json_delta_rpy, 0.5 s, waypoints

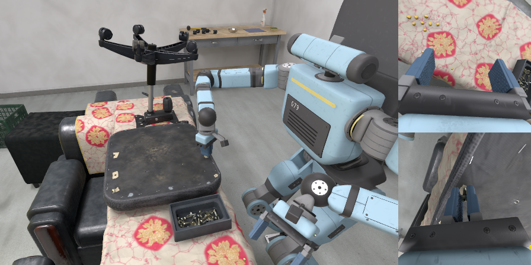R 519 -78 100, 0 0 -100, 76 65 0, 11. L 514 482 228, 70 30 -64, 39 -92 0, 94. Camera 748 767 753, -19 -82 -54, -97 23 0

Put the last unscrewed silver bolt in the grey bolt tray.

{"right": {"position": {"x": 0.0, "y": 0.0, "z": 1.1}, "rotation": {"roll": 0.1, "pitch": -0.1, "yaw": 61.1}, "grip": 0.00}, "left": {"position": {"x": 0.0, "y": 0.1, "z": -0.3}}}
